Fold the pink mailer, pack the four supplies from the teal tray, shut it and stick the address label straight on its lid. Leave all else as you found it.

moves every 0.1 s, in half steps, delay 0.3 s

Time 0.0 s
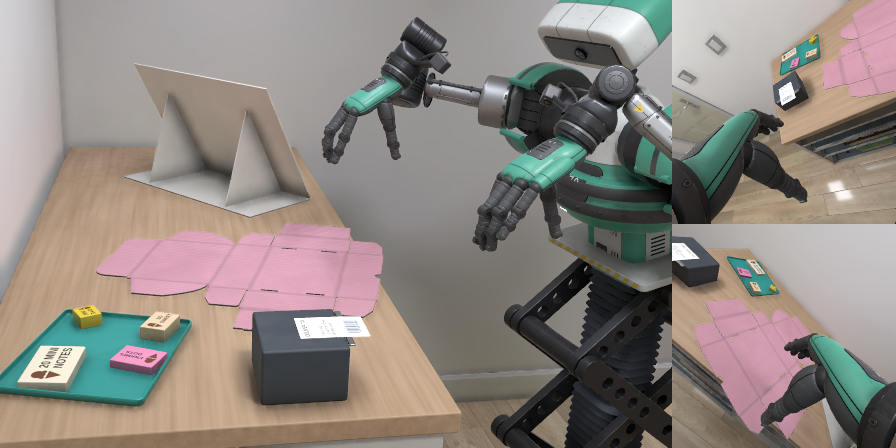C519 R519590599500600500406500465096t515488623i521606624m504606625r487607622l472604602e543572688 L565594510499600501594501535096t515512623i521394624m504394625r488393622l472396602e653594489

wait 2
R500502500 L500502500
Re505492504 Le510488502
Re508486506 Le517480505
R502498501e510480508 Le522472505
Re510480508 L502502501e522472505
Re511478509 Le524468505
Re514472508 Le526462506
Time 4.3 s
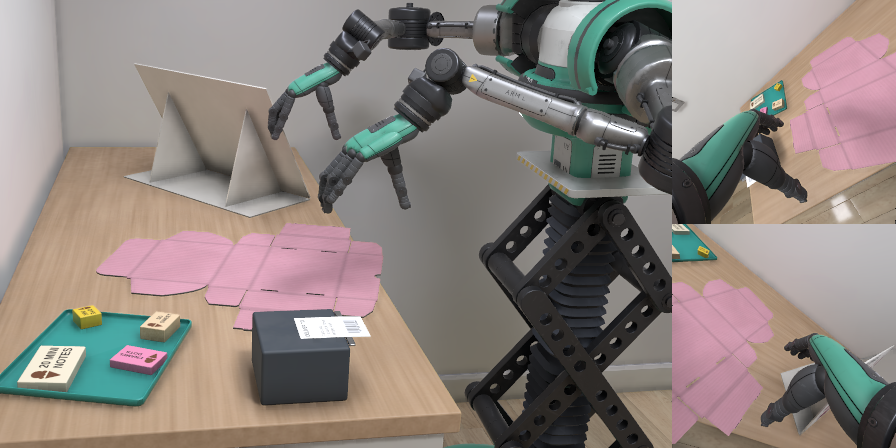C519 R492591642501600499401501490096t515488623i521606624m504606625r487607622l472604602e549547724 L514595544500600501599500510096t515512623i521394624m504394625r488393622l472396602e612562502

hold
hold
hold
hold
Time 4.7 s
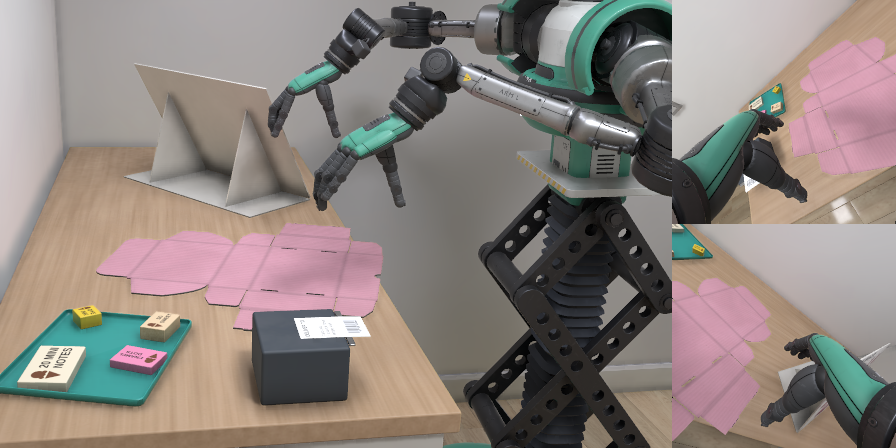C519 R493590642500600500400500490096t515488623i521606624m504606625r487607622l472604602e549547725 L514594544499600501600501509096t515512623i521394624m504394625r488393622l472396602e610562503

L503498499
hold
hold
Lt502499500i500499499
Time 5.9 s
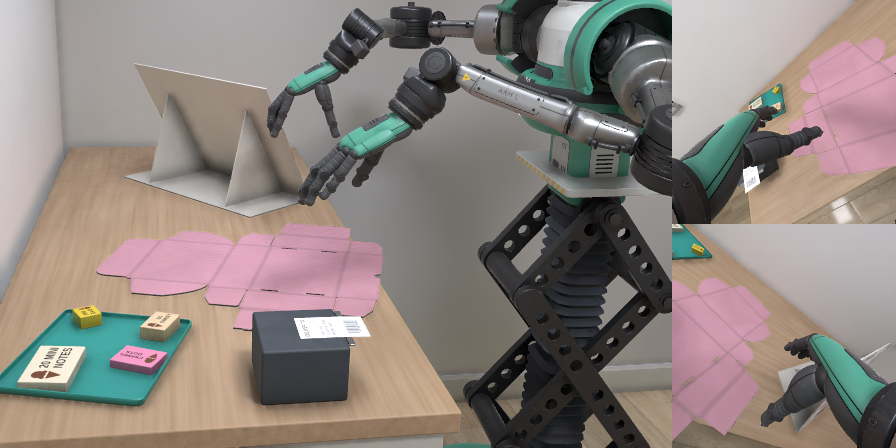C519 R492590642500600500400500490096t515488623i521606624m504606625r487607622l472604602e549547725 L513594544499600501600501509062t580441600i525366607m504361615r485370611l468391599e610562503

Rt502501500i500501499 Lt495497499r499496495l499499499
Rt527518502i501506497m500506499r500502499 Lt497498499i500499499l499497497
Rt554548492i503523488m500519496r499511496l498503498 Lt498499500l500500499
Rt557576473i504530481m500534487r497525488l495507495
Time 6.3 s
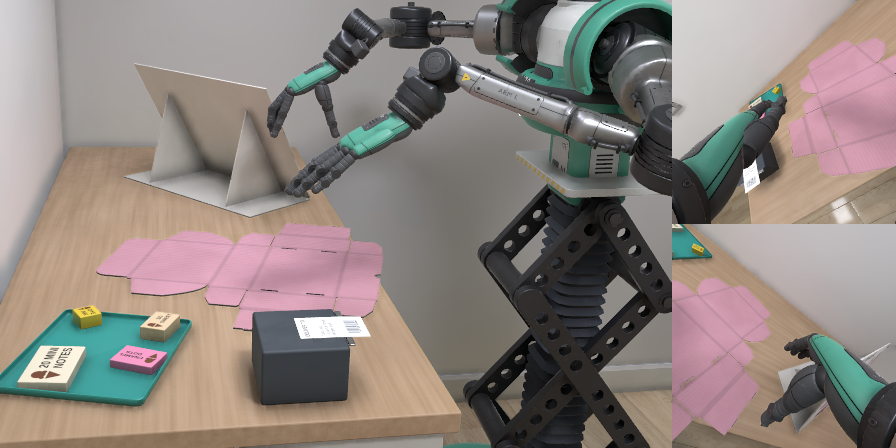C519 R492590642500600500400500490096t515488623i521606624m504606625r487607622l472604602e549547725 L513594544499600501600501509030t558398575i527357598m504347603r483357600l461381590e610562503

Rt527590455i504527479m500534484r496529483l491514488
Rt491574457i503515486m501527482l490515486 Ll499496495
Rt478544473r498510492l493513488
Rt482517491i501505495m500507493r499508492l496506493
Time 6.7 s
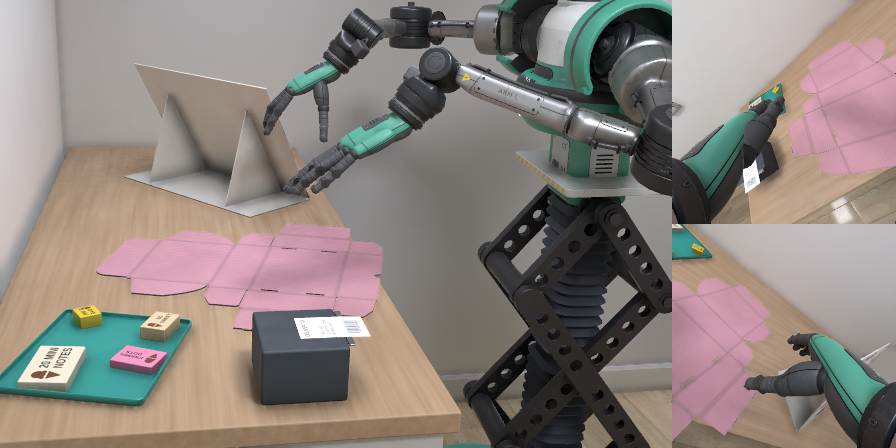C519 R492590642500600500400500490082t567529617i524625614m504625621r486618617l470606601e549547725 L513594544499600501600501509030t556396575i527356597m504347602r482355598l461381590e610562503

Rt491506498r499507493l498504496
Rr499505495l499501499
Ri500501499l499503497 L499500497498502499500
Rl500500499 L494500493496508498500e493514506
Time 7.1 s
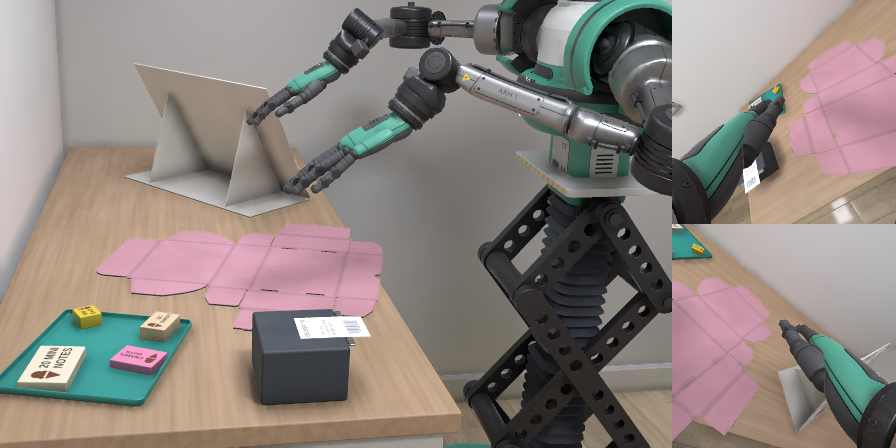C519 R492590642500600500400500490030t560602575i526641600m505652604r483640603l461619590e549547725 L513594544499600501600501509030t556397575i527356597m504347602r482355598l461380589e610562503

L489500489493514495500e485528511
Rt500500499 L487502484490520494500e481540516
Rl499504495 L486504481489528491500e478550521
L488510478489534489500e475558529
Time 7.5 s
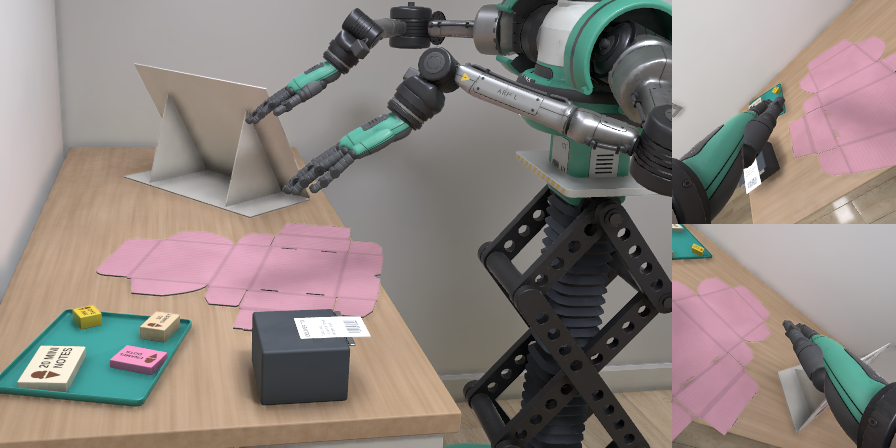C519 R492590642500600500400500490030t556604575i527644597m504653602r482645597l460621588e549547725 L513594544500600500600500507030t556397575i527356597m504347602r482355597l461380589e610563503

L489516478490538487500e472562536
L493524480493544486500e470564542
L496528483495548487500e470564548
L500536489498552488500e470560552
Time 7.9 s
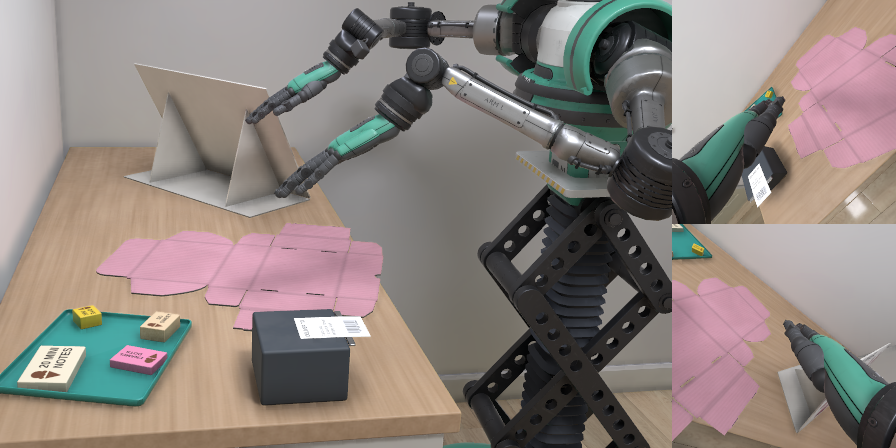C519 R492590642500600500400500490030t556604574i527644597m504653602r482645597l461620589e549547725 L510595539505600492599494489030t556397575i527356597m504347602r482355597l461380589e605573507

L502540496502552490500e474556554
L506542502506550492500e476548553
L506540507507546494500e478540547
L507534509508540497500e483532541
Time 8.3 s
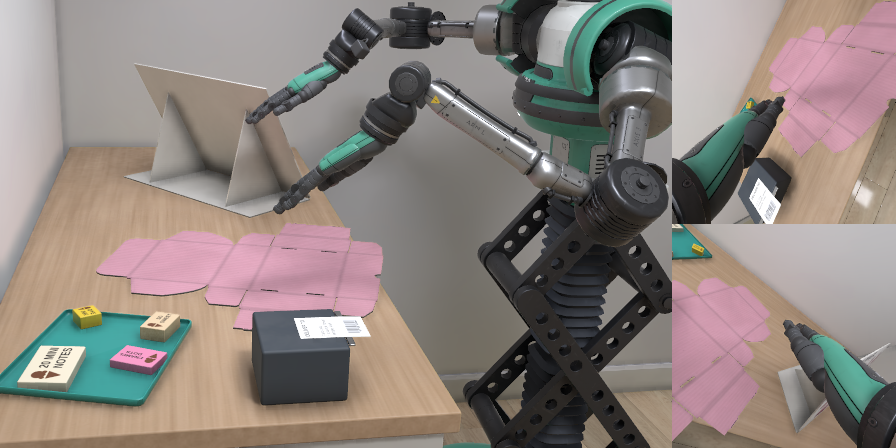C519 R492590642500600500400500490030t556604574i527644597m504653602r482645597l461620588e549547725 L509601536510599486590485459030t556397575i527356597m504347602r482355597l461380589e599585516

L504528510507532499500e486524533
L503518508506520500500e491516522
L503508503503510499500e495506511
hold
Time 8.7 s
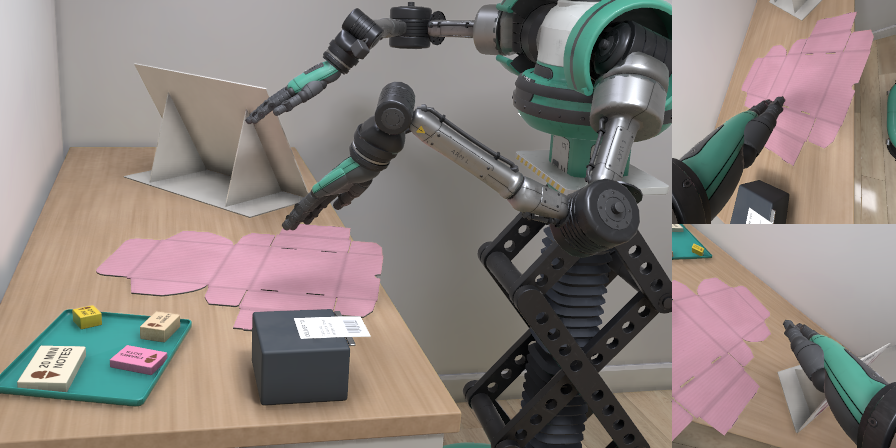C519 R492590642500600500400500490030t556604574i527644597m504653602r482645597l461620588e549547725 L511609537510599488572484432030t556397575i527356597m504347602r482355597l461380589e595594526

hold
hold
hold
R503502497498500499500
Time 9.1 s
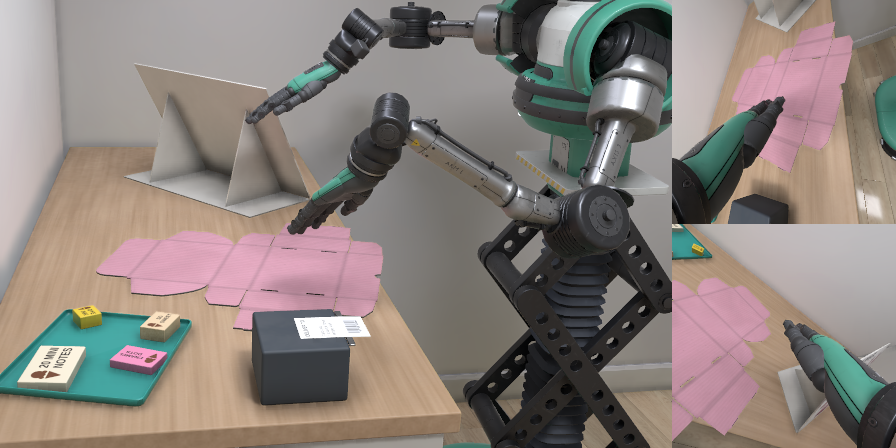C519 R492590642500600500400500490030t556604574i527644597m504653602r482645597l461621588e549547725 L511612538509599489564486425030t556397575i527356597m504347602r482355597l461380589e594596529

R509508489492500494500
R518516477484502487500
R529522466475504481500
R540526454467504476500
R551528443459508468500e507524505
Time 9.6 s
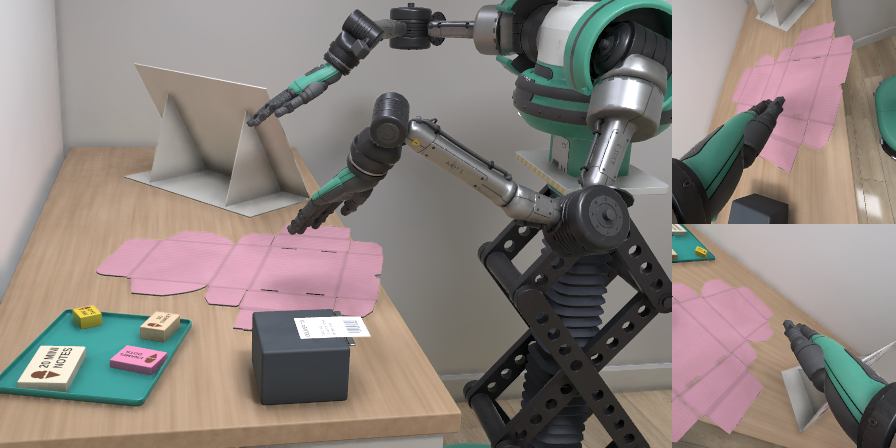C519 R493591641503600496400502490030t556604574i527644597m504653602r482645597l460621588e549548725 L511612538510599489565486425030t556397575i527356597m504347602r482355597l461380589e594596529

R560524434450512458500e506524502
R568516424442516451500e507530503
R572506419437522442500e511538505
R575492418433528431500e515540506
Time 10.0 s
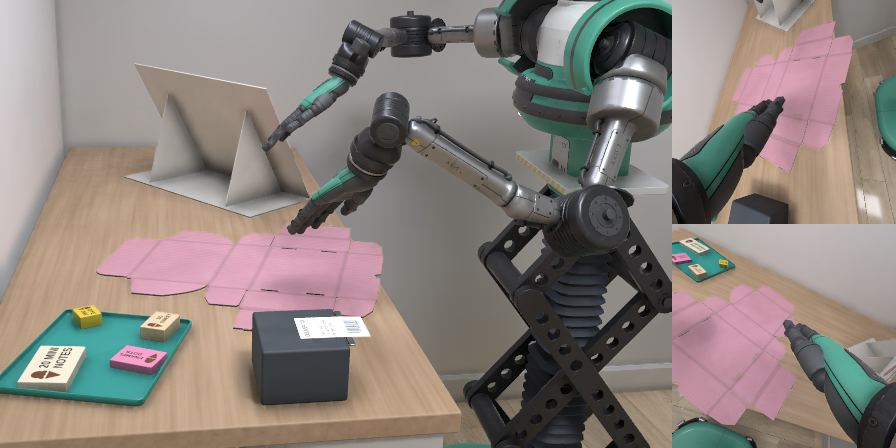C519 R503597630521594472402519492030t556604574i527644597m504653602r482645597l460621588e550552725 L511612538510599489565486425030t556397575i527356597m504347602r482355597l461380589e594596529

R569474420429536421500e519546506
R556458428426542411500e523550507
R537444437425550402500e526552506
R513438453425554392500e531552508
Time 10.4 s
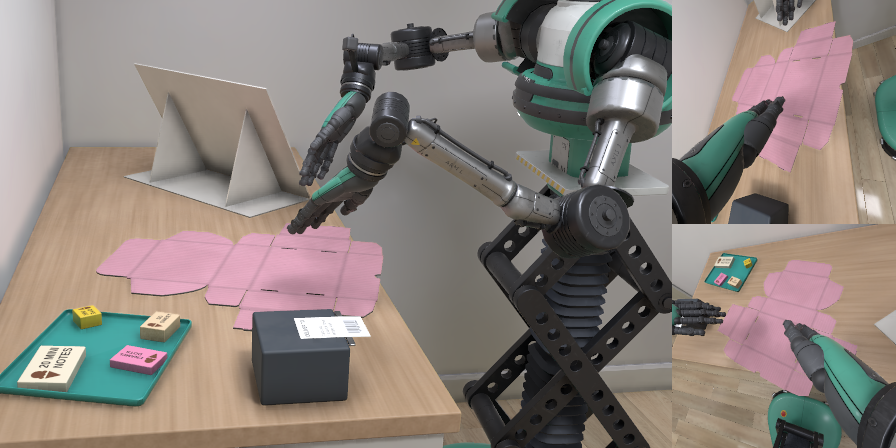C519 R518596612546557432417555491030t556604574i527644597m504653602r482645598l460621588e552559726 L511612537509599489565486425030t556397575i527356597m504347602r482355597l461380589e594596529

R485438472426558381500e534552507
R454440492426562375500l500499500
R428434507424564374500
R412422514420562383500
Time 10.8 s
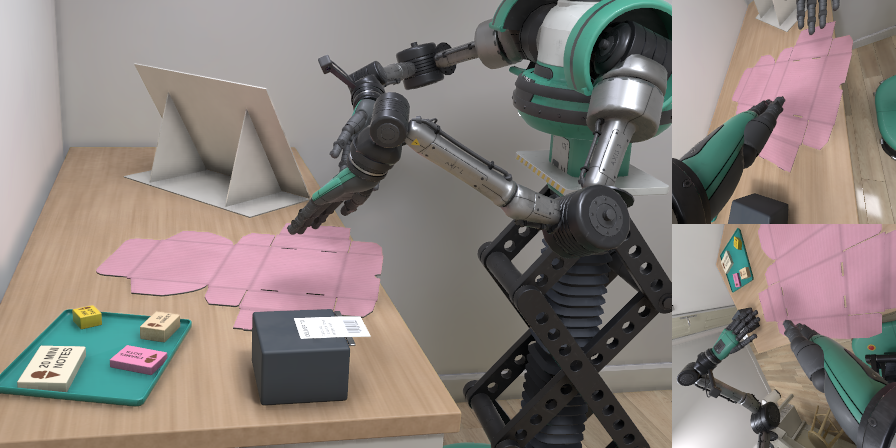C519 R524582599531484406465590473030t556604574i527644597m504653602r482645598l460621588e556569727 L511612537510599489565486425030t556397575i527356597m504347602r482355597l461380589e594596529

R406420524420558394500l499504495
R405438537422556399500 L500500500
R410468550424554395500
R422500559427552394500
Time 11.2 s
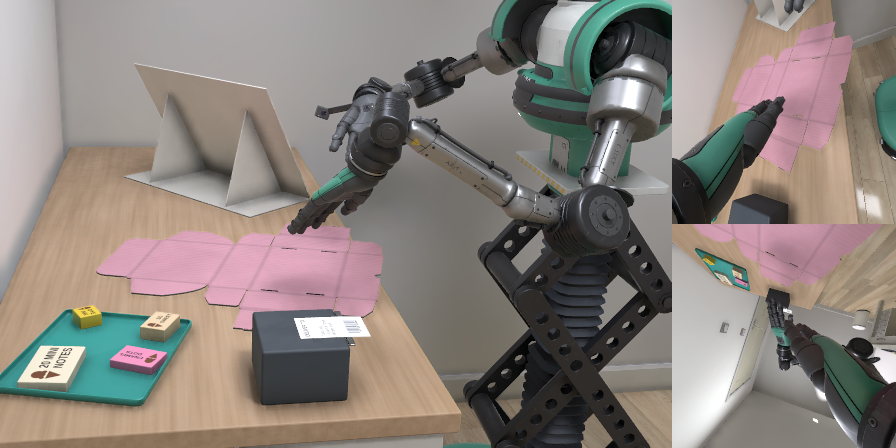C519 R509568600467443425514576436030t556604574i527644597m504653602r482645598l461618591e562578727 L511612538510599489565486425030t556397575i527356597m504347602r482355597l461380589e594596529

R436532560428548395500
R457558558433546395500
R478578554437546396500
R503590546444546399500e514534471
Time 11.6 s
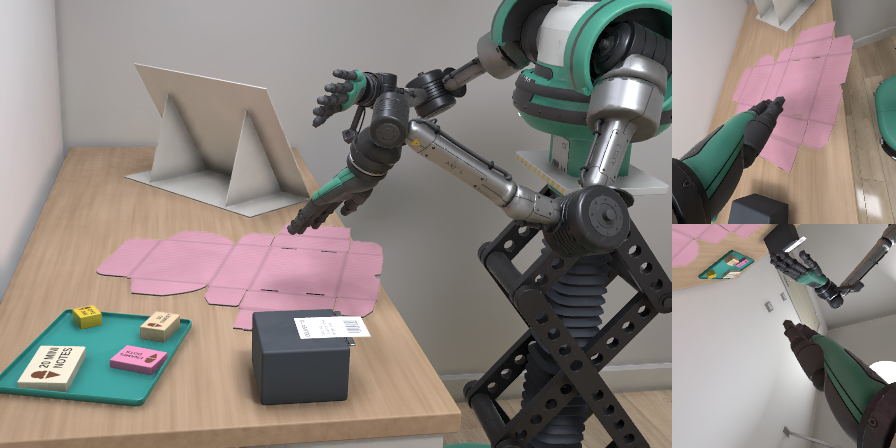C519 R487562613406471482516511402030t556604574i527644597m504653602r482645598l460621588e563584722 L511612538510599489565486425030t556397575i527356597m504347602r482355597l461380589e594596529

R523596538449544403500e513530473
R544592529455540408500e512526477
R557586523464538414500e514526477
R569578517471534419500e514524477
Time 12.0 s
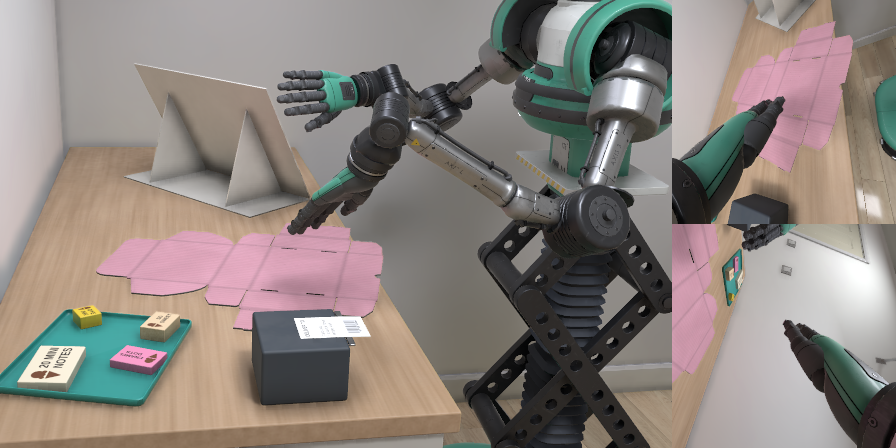C519 R483579623405531508483473405030t556604574i527644597m504653602r482645598l460621588e566592717 L511612538510599489565486425030t556397575i527356597m504347602r482355597l461380589e594596529

R575566513476532426500e514520477
R580556511482528432500e512518481
R576542510488524439500e511516483
R570534509492520447500e509514484
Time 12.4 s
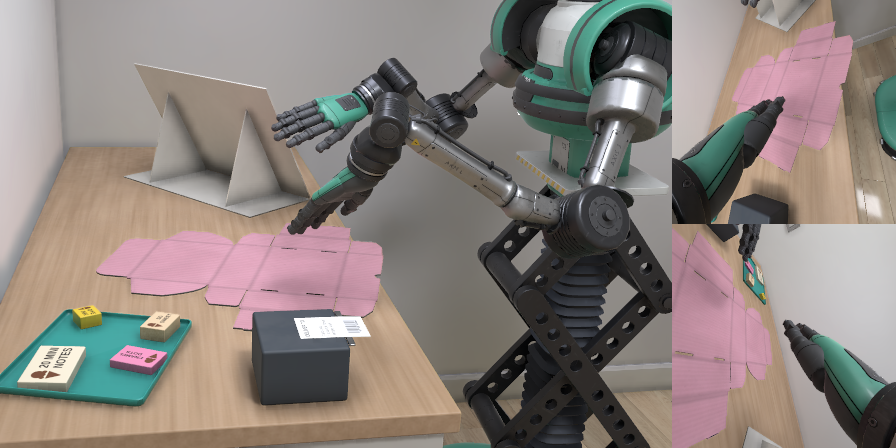C519 R497601629450586512438475425030t556604574i527644597m504653602r482645598l460621588e569597712 L511612538510599489565486425030t556397575i527356597m504347602r482355597l461380589e594596529

R562522508495516455500l500502497e508510486
R553518509498514462500e507510488
R543510507499510471500e504506491
R533508505500508478500
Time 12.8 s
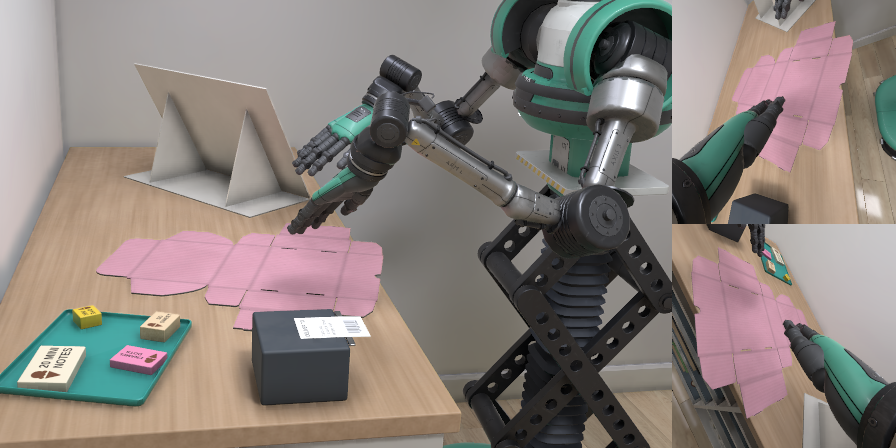C519 R514610631491599509422498438030t556604574i527644597m504653602r482645598l460621588e572600709 L511612538510599489565486425030t556397575i527356597m504347602r482355597l461380589e594596529

R521504502501504487500
R510502502500502494500
hold
hold
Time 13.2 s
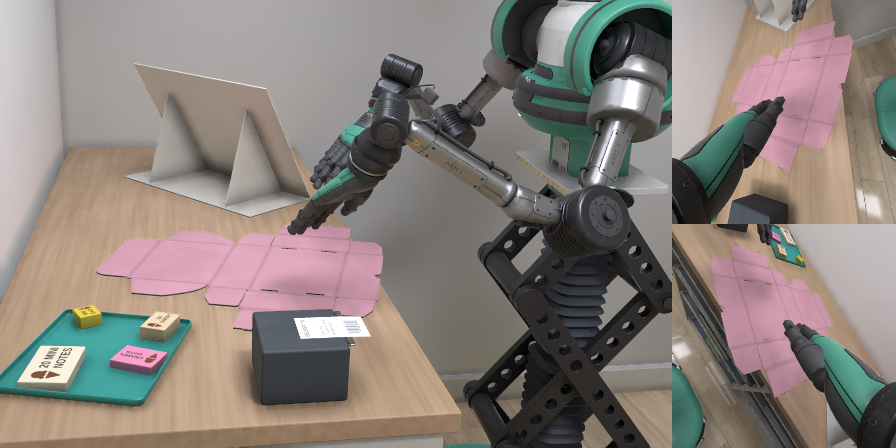C519 R523612632510599508419513443030t556604574i527644597m504653602r482645598l461621588e573602708 L511612538510599489565486425030t556397575i527356597m504347602r482355597l461380589e594596529

hold
R478536502 L479536504
R459574505 L460576507
R459602505 L458604507
R470604505 L470602505501500503500
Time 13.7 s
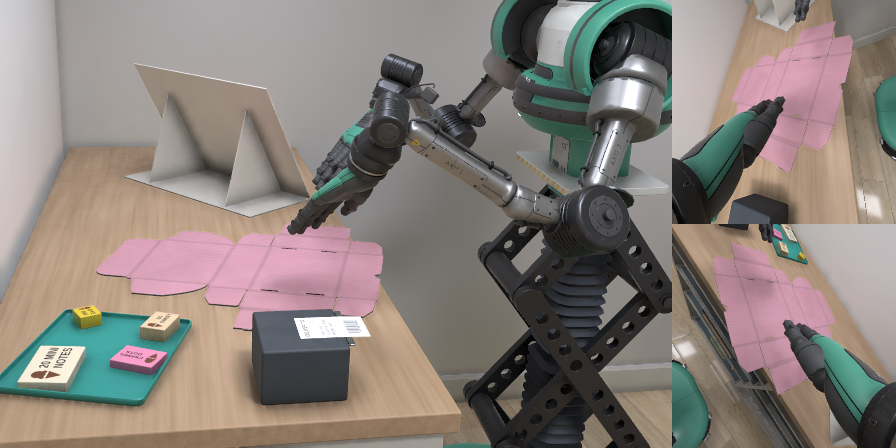C519 R523612632512599508419514444030t556604574i527644597m504653602r482645598l461621588e573602707 L511612538510599489565486425030t556397575i527356597m504347602r482355597l461380589e594596529

R486576503 L487576501
R497542501 L497542501
R501522498 L502522501
R501520498 L502520501498500499500
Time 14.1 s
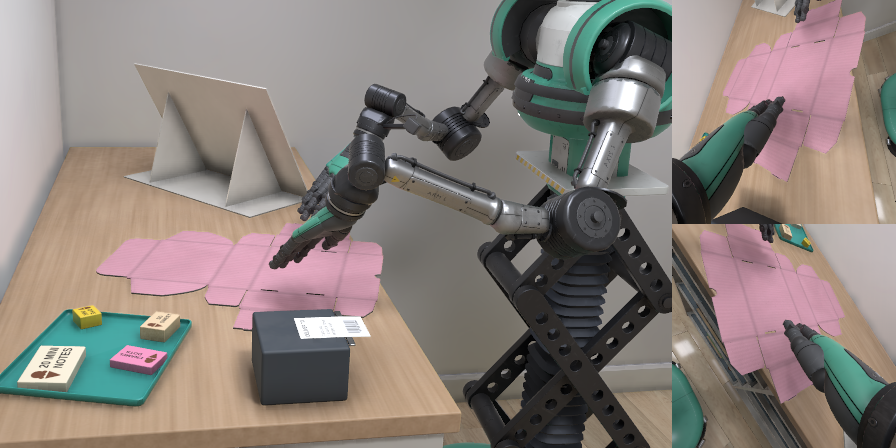C519 R516629633512599508419515444030t556604574i527644597m504653602r482645598l461621588e577603709 L504629539510599490565486425030t556397575i527356597m504346602r482355597l461380589e592598533

R500516500501500498500 L500518500497500497500
R499512502503500497500 L500512500497500497500
R500506500503500497500 L500506500
L502502501498500499500
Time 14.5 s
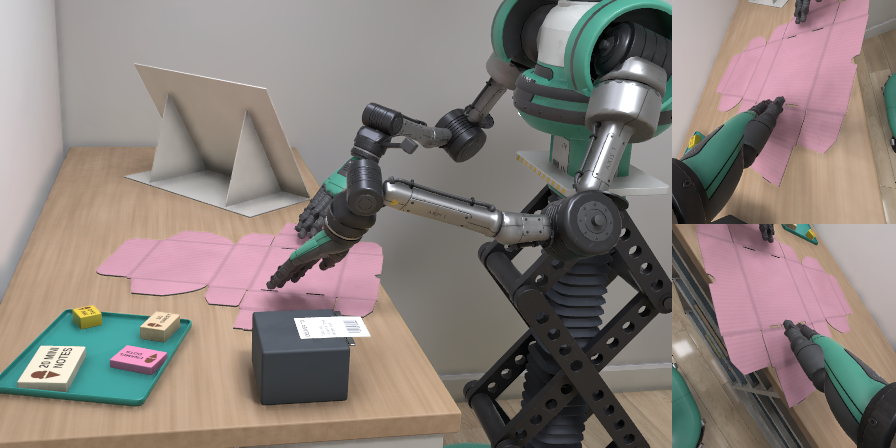C519 R516636633512599508419514444030t556604574i527644597m504653602r482645598l461621588e579604709 L504636539509599490565486425030t556397575i527356597m504347602r482355597l461380589e593599534

hold
hold
hold
R499506502 L500506500
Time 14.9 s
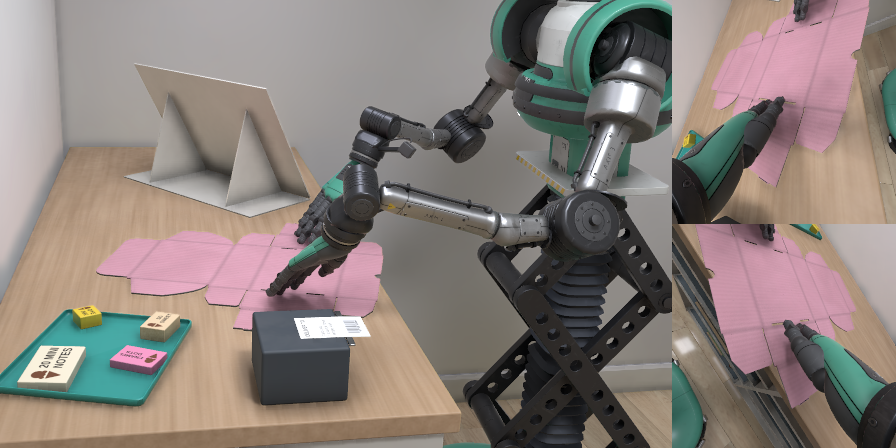C519 R516638633514599510419517444030t556604574i527644597m504653602r482645598l461621588e579604708 L504638539511599488564484425030t556397575i527356597m504346602r482355597l461380589e593599534

R499512502 L500512500
R502512501
L500504500
Rl500499500 Lm501501501
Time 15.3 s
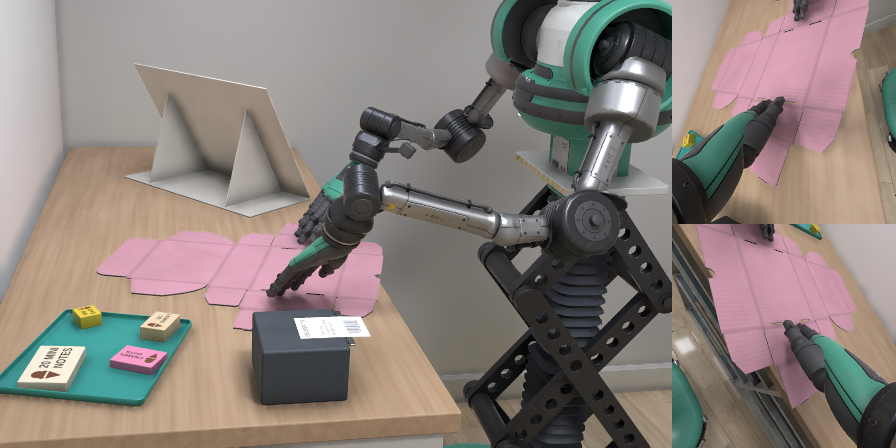C519 R515638633513599509419516444030t556604574i527644597m504654602r482645598l461621588e579605708 L504639539511599488564484425030t556397575i527356597m504346602r482355597l461380589e593599534

Rm501498502
hold
R498496499m501497503l499504495 L500506500
R496482498500500500500 L500512500
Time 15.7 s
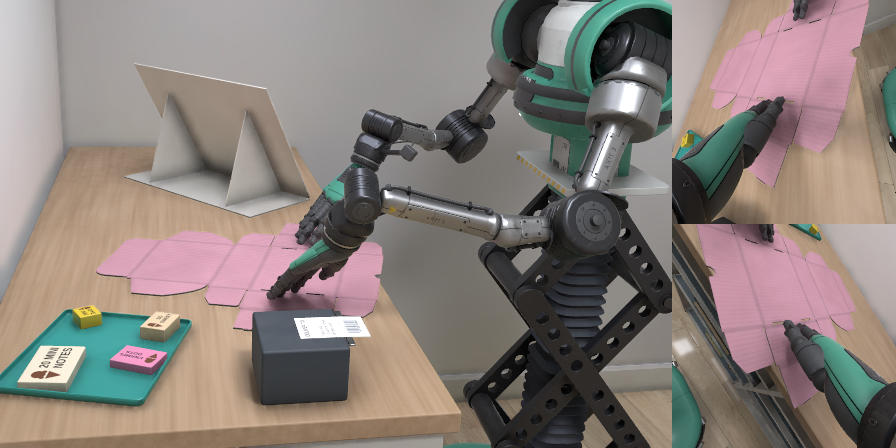C519 R516639633512599509419515444031t556604574i527644597m504655600r482645598l461621588e580605709 L504639539510599488565484425030t556397575i527356597m504346601r482355597l461380589e593599534

R496486498 L500514500m501502502
R500512500m500500501
R502528501m500501499 Lm501504504
R501522503 Lm500503504
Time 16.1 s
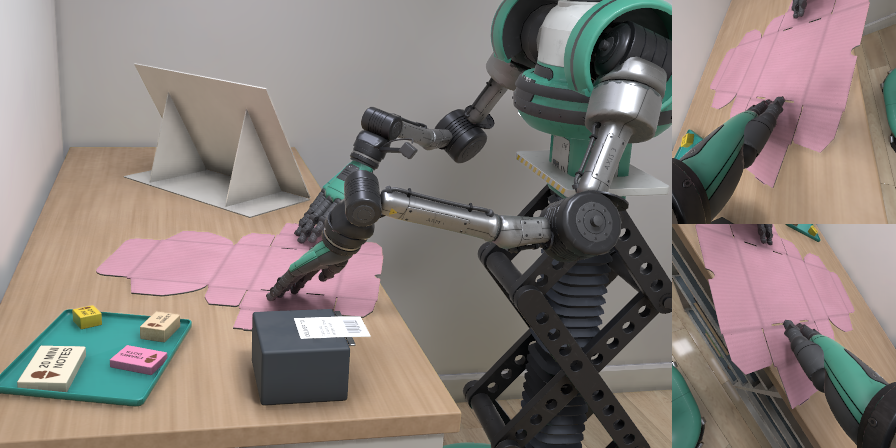C519 R515637633512599509418514444030t556604574i527644597m505652603r482645598l461620589e579605709 L504640539510599488565485425031t556397575i527356597m504345600r482355597l461380589e593600535

R499512502m500499500
Rm500498502 Lm501503504
Rm499498502 Lm501505506
R498506504 L502506505
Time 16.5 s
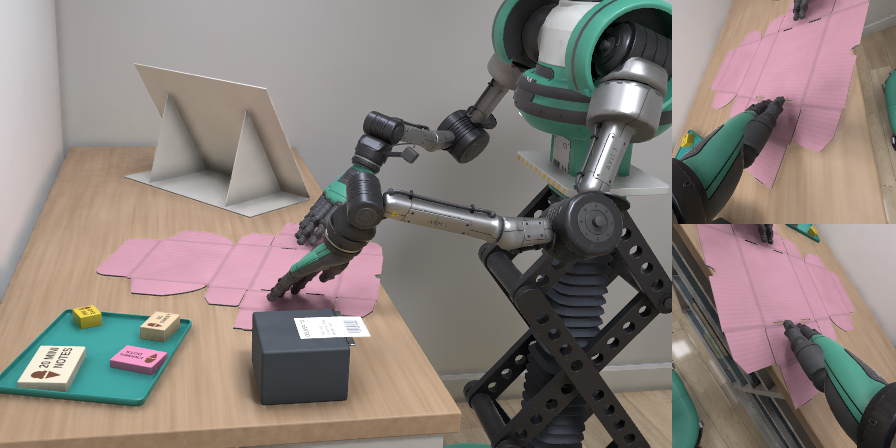C519 R516640633510599508418513444031t556604574i527644597m505655600r482645598l461621588e581605709 L504641539509599489565486425031t556397575i527356597m504345599r482355597l461380589e594600535

R503506525502494494500m500498503 L524508525498494495500m501506507
R509508547504488495500m499499502 L548510546496488494500
R512508561504486495500 L564510561495486496500m505506507
R513506564502486494500i500500499m498496506 L569510565495486496500m505507508e567530521
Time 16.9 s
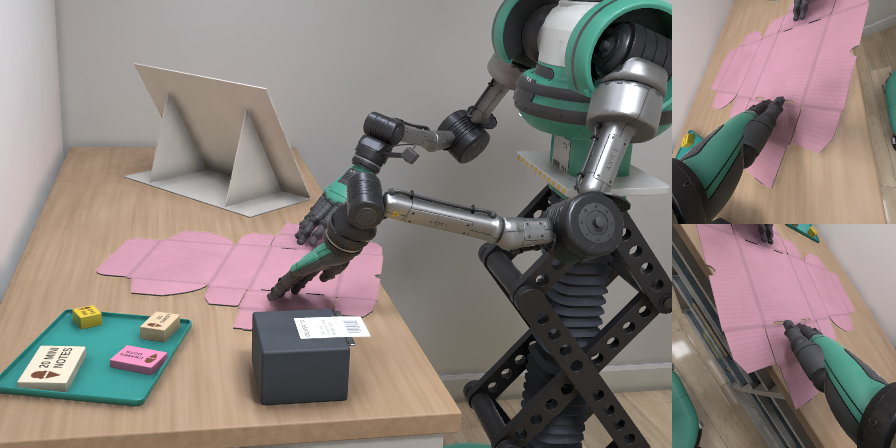C519 R516640633510599508418513444031t556604574i527644597m505655599r482645598l461621588e581605710 L504640539509599489565486426030t556397575i527356597m503345600r482355597l461380589e594600535

R512504561502486494500m499495507 L567510564496486494500m506507508e561526525
R510506560502484494500i501500500m500492509 L563510563497488492500m507507508
R510506560502484494500m501491510 L561510562497488492500m507508509
R512506561502484494500i500500501m501491510 L562510564497488492500
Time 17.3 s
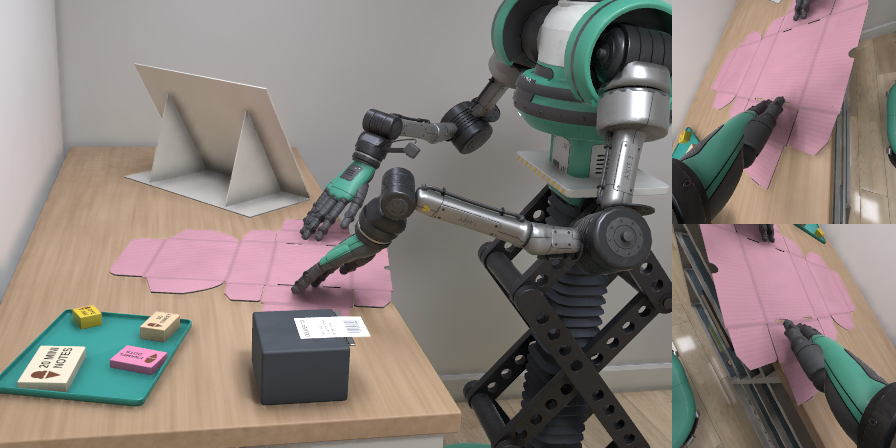C519 R517641643510599509423513437033t556604574i526644596m504658596r482645597l461621588e584602719 L514641549509599490573487433031t556397575i527356597m500345600r482355597l461380588e606606537

R512506561502484494500 L564510565497488492500m509509510
R512508561504484495500m501492509 L564510565497488492500m509509510
R510508560504484495500i500500499m502492510 L562510564497488492500m510510510
R511508557505484493500m502491510 L557510562497490492500m508510511
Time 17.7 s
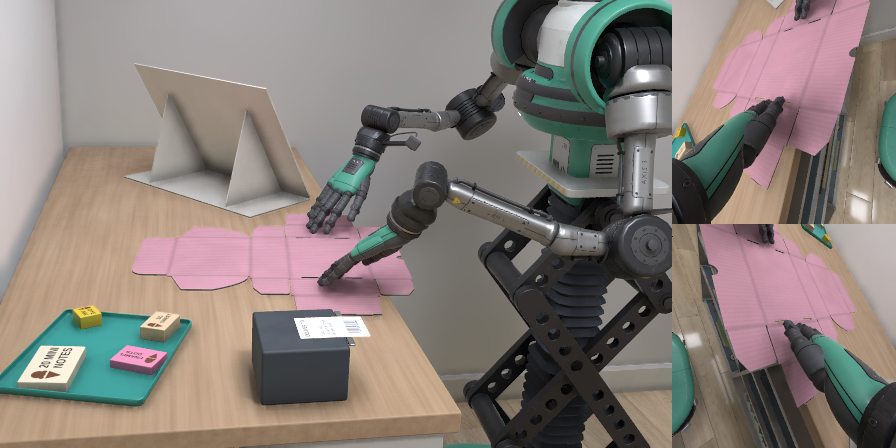C519 R519640656508599510432513428032t556604574i527644596m503656598r482645597l461621588e588596729 L528641562510599491581487442031t556397575i527356597m501345600r482355597l461380588e619609542

R508506538i500499500m503490511 L539510542497494490500m508510510
L518510520497500490500m507510510
Ri500500501
Rm502490511 Lm507510510
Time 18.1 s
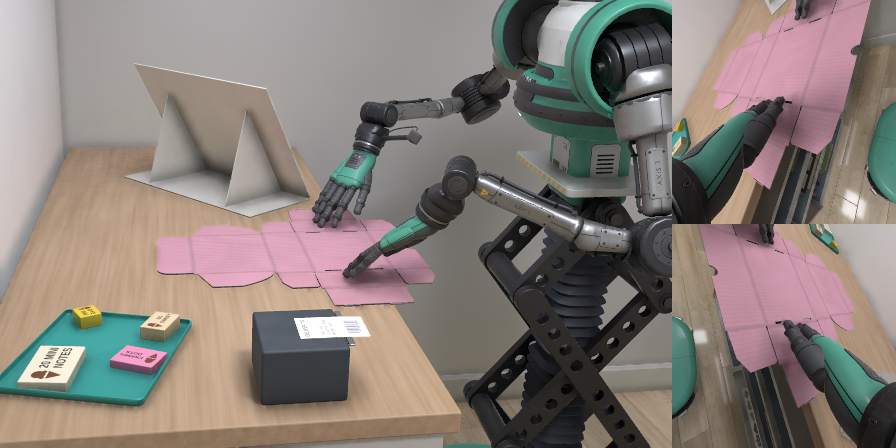C519 R521640667507599510439513422031t556604574i527644596m503656599r482645597l461621588e592588738 L539640574510599492586488450030t556397575i527356597m504345601r482355597l461379588e631610547

R503510503504498495500 L504512502
R503510503m503489511l500499500 Lm506510510
Ri500500499m503490510
R497500497504500495500 L496502505497502492500e480506507
